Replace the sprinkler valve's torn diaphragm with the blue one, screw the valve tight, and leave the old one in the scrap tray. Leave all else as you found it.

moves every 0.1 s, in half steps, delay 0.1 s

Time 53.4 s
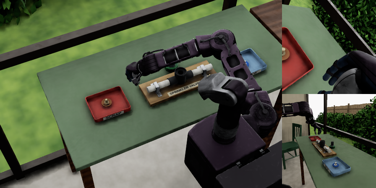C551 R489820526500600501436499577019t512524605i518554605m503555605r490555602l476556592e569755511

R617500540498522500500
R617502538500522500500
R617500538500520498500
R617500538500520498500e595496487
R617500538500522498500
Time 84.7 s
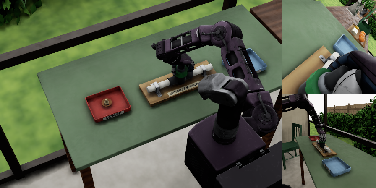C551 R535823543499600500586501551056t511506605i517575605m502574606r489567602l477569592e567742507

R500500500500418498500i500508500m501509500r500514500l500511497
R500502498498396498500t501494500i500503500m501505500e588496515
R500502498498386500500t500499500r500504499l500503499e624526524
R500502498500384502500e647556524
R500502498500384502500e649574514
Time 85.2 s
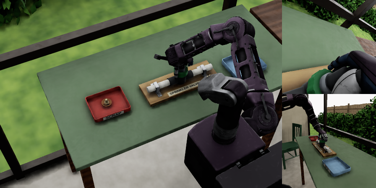C551 R535822543501600499536501593074t513496605i517582606m503582606r489582602l477579590e581740509

R500502500500386502500e638580499
R502502502500386500500
R504502501500392500500
R502500500500402502500
R500500500500416502500
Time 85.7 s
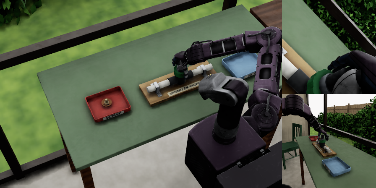C551 R535823543501600499443501582073t513497605i517581606m503582606r489582602l477581589e609753509

R500502502500424502500e512510498
R499500504500426500500
R498502502498428500500
R498502500500424500500
R500502498500410502500
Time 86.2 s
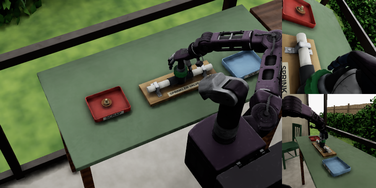C551 R535822543501600500407501536073t512497605i517581606m503582606r489582602l477581589e613756509

R500500498500394502500
R498500498498386502500
R495502497498388500500t500506500i500494500m500494500r500492500l500494502e404524519
R495502497500410500500t500511500i500489500m500489500r500488500l500489503
R497502496500436500500t500511500i500489500m500489500r500488500l500488502e426486509
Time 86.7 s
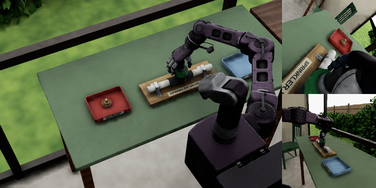C551 R535822543500600500414499449070t513498605i517580606m503581606r489581602l477580590e600767512

R500502498502466498500t500510500i500490500m500488500r500490500l500497500
R500500500502486498500t500508500i500499500m500500499r500499500l500502499
Rt500524498i500490500m500498499
R500500500t501538492i500482498m500494498
Rt501539491i500479497m500491498
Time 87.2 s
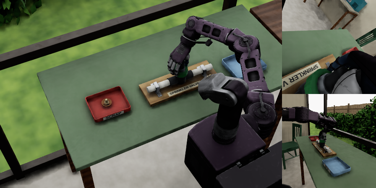C551 R535822543500600500433499426055t514505605i517573606m503572605r489569602l477572592e590766514

R495500497502506500500t502539489i499475496m501487498r500497500l500496500
R495500495500514500500t502539489r500496500
R497500496500530500500t501534492i499480497m501489498
R495500497500550500500t501527495i499484498m500492499e550486493
R497500496502576500500t501519497i499488499m500494499
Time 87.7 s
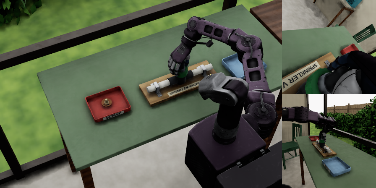C551 R536822543500600500429500430052t513507605i518572606m503572605r489567602l477568592e593765513

R498502498502596500500t501514499i498491500m500496500e580466483
R498502498500604500500t501511500i498494500m500497500
R498502498500606500500t501508500i499495500m500498500
R498502498500594500500t501512500i499493500m500497500e518428485
R496500499500574502500t502520498i499489499m501495499
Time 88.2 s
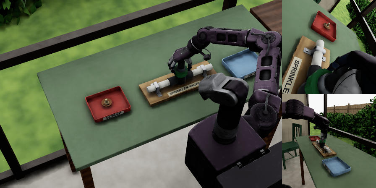C551 R535822543501600500400501502055t512505605i518572605m503571605r489566602l477568592e609757510

R498500498500558500500t504531495i499484498m501492499e470422491
R498500498500552500500t505535493i499482498m501491499e472446493
R498502498500552498500t505533494m500491499r500499500l500499500e487474496
R497502496500562500500t505529495i499483498e509516503
R496502499502572500500t505524497i500486499m500492499e518550509
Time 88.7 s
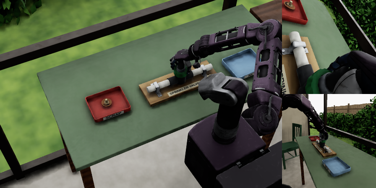C551 R536823543500600499415501552053t511507605i517572605m503572605r489566602l477568592e606742508

R496500501502582500500t506519498i500488499m501494499r500497500e512564512
R496500501502594500500t506517498i500490499r500498500
R496500501502606500500t505515499
R496500499502612500500r500501500e418498517
R496500499502614500500t504515500i499490500e403486514
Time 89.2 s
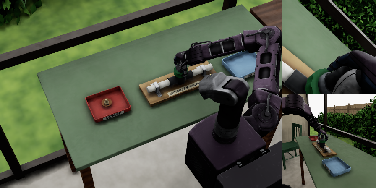C551 R536823543500600499469500595054t512506604i518572605m503572605r489565602l477567592e605752510

R496500499500612498500t504515499e381462503
R496500499500612498500t504516499r501499500e370448491
R496500499500612498500t505522497i500486499m500493499r501497500e364450480
R496498499502608498500t503516499i500490500m500495500r500498500e378468475
R494498499502586498500t500503500i500498500m500499500r499500500e411490480
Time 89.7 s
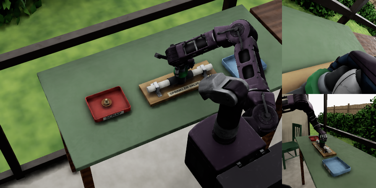C551 R536823543499600499559501581054t513506605i517573605m503572605r490565602l477567592e578743510

R494498499502554498500t499498500i500501500m500501500r499502500l500501500e443498486
R496500499500510498500t500496500i500503500m500503500r500504500l500504500
R496498499500466500500t501495500i500505500m500505500r500507500l500507500
R498500498498424500500t501492500i500509500m501509500r501515499l500510498
R500502498498398498500t501494500i500506500r501514500l500508498e577488510
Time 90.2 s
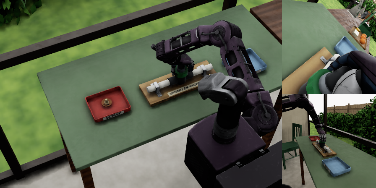C551 R535823543500600501581500559061t512503605i518576605m503576605r489569602l477572592e567740507

R501504496498386498500i500502500m500504500r500509500l500507497e613516520
R499504496498384500500e638546522
R500502498500384502500m500499500e645568514
R500502500500386502500e640578501
R502500502500384502500e620566490
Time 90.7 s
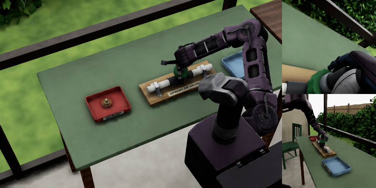C551 R535823543501600499501501600073t513496605i518582605m503582606r489582602l477580590e593746511

R502502502500390500500
R502502500500402500500
R500504500498414500500
R500502502498422502500
R500500502500428502500
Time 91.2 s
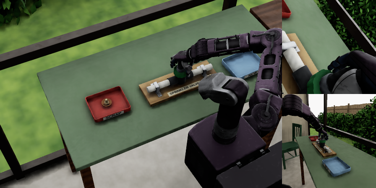C551 R535823543501600500423501564073t513496605i518581605m503582605r489582602l477580590e612753509

R500500502500428502500
R498502500500426500500
R498502500498414500500
R498502498498402500500
R497502496498392502500
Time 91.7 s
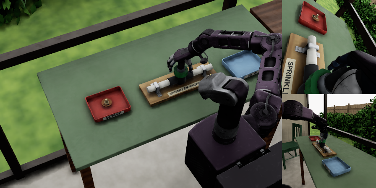C551 R535823543501600500400501506073t513496605i518581605m503582605r489582602l477580590e611761510

R497502496500386502500t500503500i500497500m500497500r501497500l500496502
R497500496500402502500t500512500i500489500m500489500r501489500l500488502e409516516
R497500496500426500500i500489500m500488500r500489500l500488502e419490511
R500500498502458498500t500510500i500489500m500488500r500489500l500494500
Rt499503500i500501500m500501500r500496500l500502500
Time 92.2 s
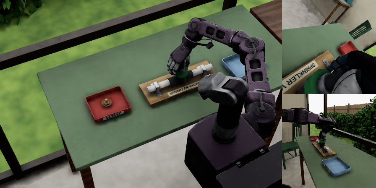C551 R535823543499600499427499431057t514503605i517573606m503573606r490573602l477570592e593767513

Rt499519499i500493500m500498499
Rt500535494i500485498m500494498
Rt501541491i500480498m500490498
R497502496500502500500t502538491i499479497
R495502497500510500500t503540489i499476496m501486498r500496500l500496500e508490501
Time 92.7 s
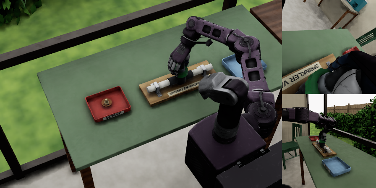C551 R536823543500600500433500426053t513507605i518572605m503572605r490569602l477572592e590766514

R495502497500524500500t502536491i499478497m501488498
R495502497502546500500t502531493i499482498m500489498
R497502496502568500500t501526496i499485499m500492499
R498502498502590500500t501520498i499489499m500494499e579472486
R498502498500602500500t500514499i500492500m500496500
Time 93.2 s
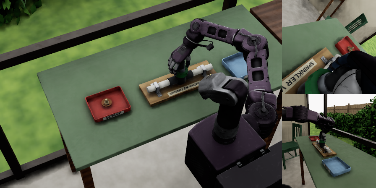C551 R535823543500600500419500442053t513506605i518572605m503571605r490566602l477568592e599764513

R498502498500606500500t500510500i500494500m500497500
R498502498500598500500e527430483
R496502499500580502500t502517499i499491500m500495500
R498502498500564502500t503526497i499487499m500493499
R498502498500554500500t504536492i499482497m500490498e470440493
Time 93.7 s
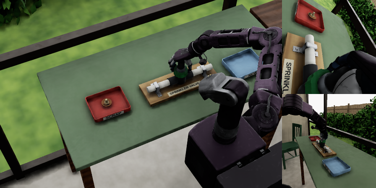C551 R535823543500600500403500525054t512504605i518571606m503571605r490565602l477568592e609750509

R498502498500552498500e479464496
R497504496500558498500t504532494i499483498e502502500
R496502499500568500500t504527496i499485499m501492499r500497499e516542507
R496502501502578500500t504518498i500489499m501493499e518562511
R496500501502592500500t504512500i500492500m501495500r500498500
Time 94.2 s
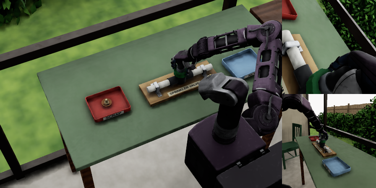C551 R536823543501600499426501567053t511507605i517572605m502572605r489566602l477568592e608745508

R496500501502604500500t503509500i500494500m501496500r500499500
R496500499502612500500t502508500
R496502499502612500500t503514499i499491500m500495499r500501500e413500516
R496502499500612500500t504524497i499487499m500492499r500499500e392474507
R496502499500612498500t505533494i499482498m501490498r500498500e373450495
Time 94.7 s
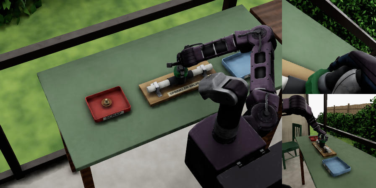C551 R536823543500600500501500600054t513505605i517572605m503572605r489565602l477568592e598752512

R496500499500614498500t504531494i500483498r500496499e365444482
R496500499502612498500t503524497i500486499m501492499r500498500e371458475
R496500499502594498500t501509500i500495500m500497500r500499500e393474473
R496498499500568500500t500499500i499500500m499500500r500501500
R496498499500522500500t500497500i500503500m500502500r500503500l500503500e472494491
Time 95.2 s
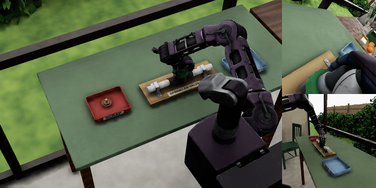C551 R536823543500600500575500566053t513506605i517572605m503571605r489565602l477568592e569742508

R496500499500478500500t501496500i500504500m500504500r500505500
R496500499500434498500t501492500i500509500m501510500r501515500l500511498
R500502498498406498500i500507500m501510500r501515500e567482508
R501504496498388498500t500496500m501506500l500507498e605508520
R499504496498384500500m500501500l500504498e636538524
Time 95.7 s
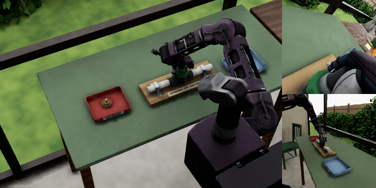C551 R535823543500600500568500573069t513499605i517580606m503579606r489575603l477575591e571738507

R500502498498384502500t500501500i501500500l500503499e650568520
R500502500500384502500m500499500e645576506
R502502500500386502500l500501500e627572493
R502502500500386500500
R502500500500398500500
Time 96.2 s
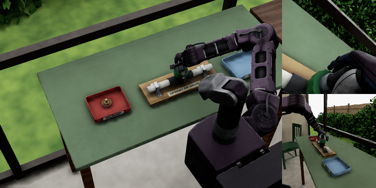C551 R535823543501600499468501595072t513497605i518582605m503582606r490582602l477582589e604751511

R500502500500414502500
R498502500498422502500
R500502502498428500500
R498500502500430500500
R498502502500428500500
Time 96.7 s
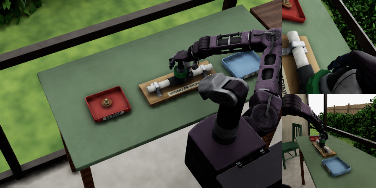C551 R535823543501600500412501548072t513497605i518582605m503582606r490582602l477582589e612753508

R500502500500418500500
R500502498498406502500
R497500496498394502500
R495500497498388502500e416534521
R497500496500396502500t500510500i500490500m500490500r500490500l500492503
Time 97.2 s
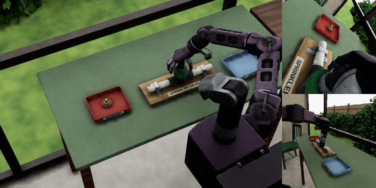C551 R536823543501600500402501478072t513497605i518582605m503582606r490582602l477582589e607765511

R497502496500416500500t500512500i500488500m500489500r500489500l500489503e413508514
R500502498502444498500t500511500i500489500m500489500r500489500l500490502e434490508
R498500500502474498500t499500500i500499500m500496500l500496500
R498500500t499513500i500496500m500499499
Rt500530496i499487499m500496499
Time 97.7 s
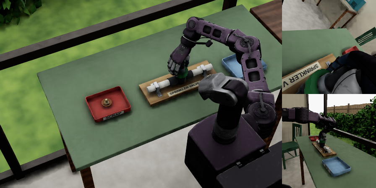C551 R535823543500600500433499426056t514504605i518572606m503571606r490570602l477570592e590766514

Rt501542490i499480497m500492498
Rm500491498
R497500496500506500500t502540488i500476496m500487497r500497500l500497500
R497500496500516500500t502537490i500478497m501488498
R495502497502536500500t501531493i499482498m501491499
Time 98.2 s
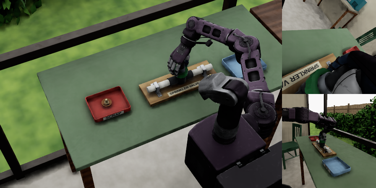C551 R536823543500600500432500427052t513507605i518573605m503572605r490569602l477570592e591766514

R495502497502558500500t501521497i499487499m500494499
R497502496502582500500t501515499i499491500m500496500
R498502498500600500500t501511500i499493500m500497500e580462481
R498502498500604500500t501509500i499495500m500498500
R498502498500602500500e538434483
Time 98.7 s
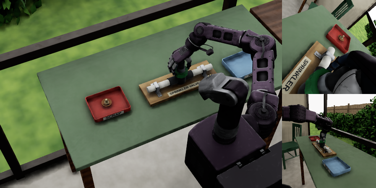C551 R535823543501600500407501463054t512506605i518572605m504572605r490567602l477568591e605762511

R498502498500586502500t502517499i499491500m500496500
R498502498500568502500t503527496i499486499m500493499
R498502498500554500500t504535493i499482498m500491499
R498502498500550498500t504533494e466440494
R498502498500552498500t504530495i499483498r500499500l500499500e483472497
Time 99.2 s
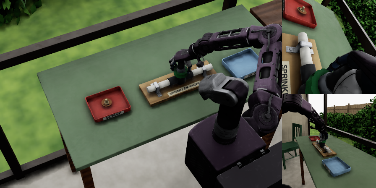C551 R536823543500600500408500538053t512506605i518572605m503571605r490567602l477568591e608746508

R495502497500562500500t505526496i499486499m500492499e511518502
R496502499502572500500t505522497i499488499m500493499e522554508
R496502501502584500500t506518498i500490499m501494499r500497499e512564512
R498500500502598500500t506516498r500498499
R496500501502608500500t505515499
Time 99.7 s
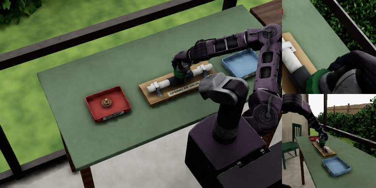C551 R535823543500600499434500575053t511507605i517572605m503572605r490566602l477567591e608750509

R496500499502612500500t504514499i499490500e418498517
R494500499500612498500i499491500m500495500e397478513
R496500499500612498500e376456502
R496500499502614498500t504517499i500490500e364444488
R496500499502614498500i500489499e366452478
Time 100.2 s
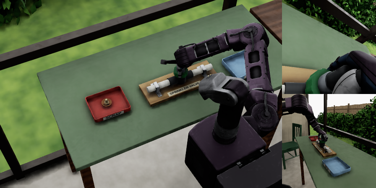C551 R536824543499600499527501596054t513506604i517572605m503572605r490565602l477567591e590749512

R496500499502604498500t502510500i500493500m500497500e384470474
R496498499500582498500t500502500i500499500m500499500e413490479
R494498499500548500500t500498500i500502500m500502500r500502500l500502500
R496500499500504500500t501496500i500504500m500504500r500504500l500504500
R498500498500460498500t501492500i500508500m500508500r500510500l500507500e512482498
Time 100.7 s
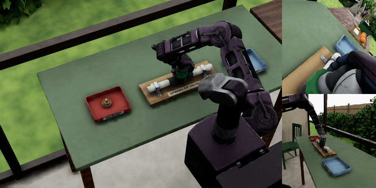C551 R536823543500600500585500552056t512505604i518574605m503573606r490566602l477568592e566742507

R500500498500422498500t500492500i500509500m501509500r500512500l500512498
R499502496498398498500t500495500i500505500m501506500r500513500e579488512
R499504496498386500500r500508500e622524525
R500504498498384502500i500498500m500500499r500503500l500503499e645554525
R500502500500386502500i500499500e647572514
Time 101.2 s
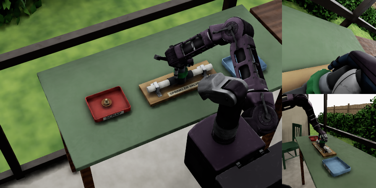C551 R535823543501600499537500593074t513496605i517583605m503582606r490582602l477581589e580740509

R500502498500384500500e640582501
R502502500500386500500
R502502502500390502500
R500500502500402502500t500501500
R500500502500416500500
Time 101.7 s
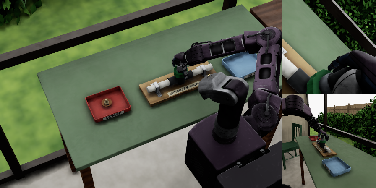C551 R535824543501600500445501583073t513496605i517582605m503582605r490582602l477582589e609753510

R500502502498422500500e513504496
R500502502498428500500
R500502502500430502500
R498500500500428502500
R500502498500416500500
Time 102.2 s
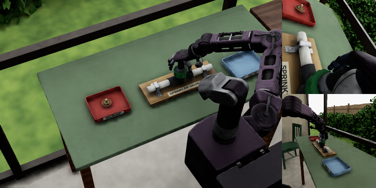C551 R535823543501600500405501532072t513497605i517582605m503582605r490582602l477582589e612756509

R498502498500402500500
R498502498500392502500
R497500496498390502500t500503500i500497500m500496500r500496500l500497501e411530522
R497500496498404500500t500512500i500488500m500487500r500487500l500489503
R495500497500426500500r500487500l500488502e417496511
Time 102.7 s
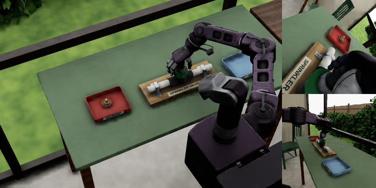C551 R536823543500600500412500453071t513498605i517581605m503581605r490581602l477581589e601767512

R498502498502458498500t500511500i500489500m500488501r500488500
R498500498502482498500t499504500i500501500m500501500r500498500l500500499
Rt499521499i500493500m500498500
R500502500t500536493i500485498m500494498
Rt501541490i500480498m500491498
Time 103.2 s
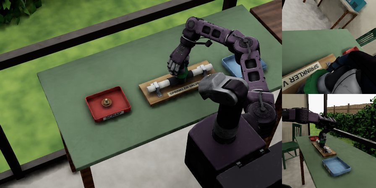C551 R535823543500600499433499426056t514503605i517572606m503571605r490568602l477570592e590767514

R497502496502508500500t501541489i499477497m501487498r500499500l500498500
R495502497502524500500i499477496r500497500l500496500e526486499
R495502497502548500500
R496502499502574498500m500487497
R498502498500590500500e582472483
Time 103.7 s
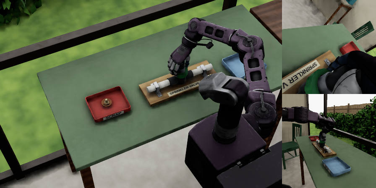C551 R536823543500600500422500437053t513507605i518572605m504571605r490567602l477568592e595765513

R498502498500600500500
R498502498502598500500
R496502499502590500500
R496504499500584502500e498422488
R496502499500574502500e472410491
